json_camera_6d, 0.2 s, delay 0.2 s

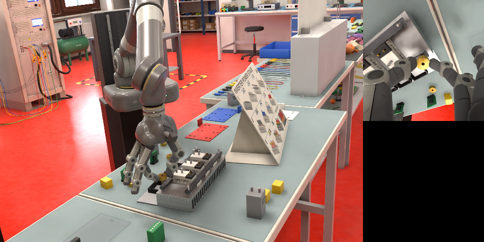R -56 147 1109, 9 94 34, -88 24 -42, 20, tips 0 -24 175, 30 95 176, 0 20 177, -30 95 176. Base. Camera 606, -8 -94 -34
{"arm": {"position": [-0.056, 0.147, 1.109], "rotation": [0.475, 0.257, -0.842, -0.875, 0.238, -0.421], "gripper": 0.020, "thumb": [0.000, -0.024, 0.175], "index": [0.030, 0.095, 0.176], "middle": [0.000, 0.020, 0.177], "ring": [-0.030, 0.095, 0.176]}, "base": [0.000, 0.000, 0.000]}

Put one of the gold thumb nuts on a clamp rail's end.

{"arm": {"position": [-0.056, 0.154, 1.112], "rotation": [0.475, 0.257, -0.842, -0.875, 0.238, -0.421], "gripper": 0.005, "thumb": [0.000, -0.010, 0.170], "index": [0.030, 0.095, 0.176], "middle": [0.000, -0.001, 0.169], "ring": [-0.030, 0.094, 0.176]}, "base": [0.000, 0.000, 0.000]}
